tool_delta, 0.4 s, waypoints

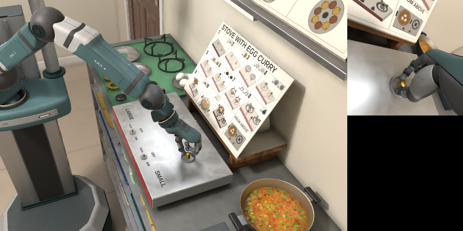R 50 803 791, 0 100 0, 94 0 -35, 5, tips 13 33 124, 19 62 124, 7 45 70. Base. Camera 887, 0 63 77, 100 0 0

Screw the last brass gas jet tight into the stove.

R500500500500500500495t500515498i503485497m500500500
